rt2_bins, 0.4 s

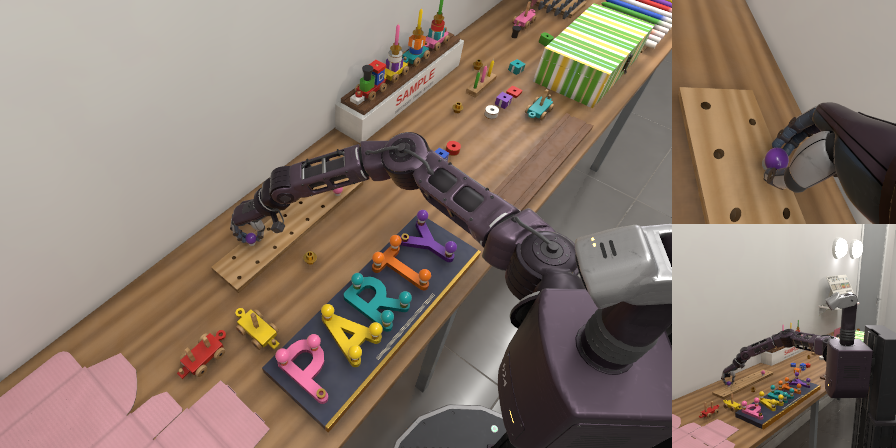R 602 -424 42, 0 0 -100, 100 -6 0, 21, tips 13 20 105, 20 54 106, 5 54 106, -8 34 55, -18 32 50. Base. Camera 370 271 994, 3 -61 -79, -100 -4 -1

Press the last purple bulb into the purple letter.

0 128 128 134 128 128 128 242 129 138 125 127 125 126 128 125 126 128 128 126 128 128 126 128 128 128
